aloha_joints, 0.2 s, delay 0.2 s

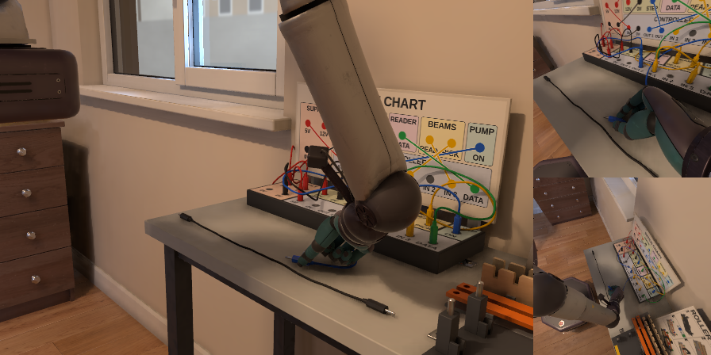R joints 54 83 7 73 -132 -60 83, 441 -192 13, -23 60 -76, 93 36 1, 0, tips 17 37 125, 17 58 126, 6 44 72, -10 40 64, -21 40 58. Torso joints 778. Base. Camera -98 -701 332, 64 73 -25, 75 -66 1
[0.934, 1.442, 0.128, 1.279, -2.303, -1.049, 1.453, 0.00, 0.017, 0.037, 0.125, 0.017, 0.058, 0.126, 0.006, 0.044, 0.072, -0.010, 0.040, 0.064, -0.021, 0.040, 0.058, 0.778, 0.000, 0.000, 0.000]

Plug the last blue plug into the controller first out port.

[1.014, 1.353, 0.219, 1.449, -2.202, -0.972, 1.347, 0.00, 0.016, 0.049, 0.122, 0.018, 0.045, 0.122, 0.006, 0.044, 0.067, -0.010, 0.040, 0.060, -0.021, 0.040, 0.055, 0.777, 0.000, 0.000, 0.000]
